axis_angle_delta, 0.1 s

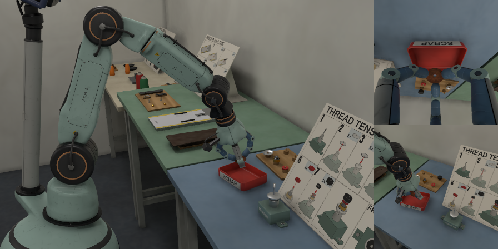R 401 -212 73, 34 -4 -94, 55 81 17, 29, tips 0 -24 133, 18 11 133, -19 10 133. Base. Camera -444 -1064 661, 56 74 -36, 79 -62 -5

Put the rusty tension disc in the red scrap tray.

position: 0.3 0.0 -0.4; gripper: 1.4; thumb: 0.0 0.5 -0.2; index: -0.6 -0.5 -0.4; middle: 0.7 -0.3 -0.4
base: 0.0 0.0 0.0
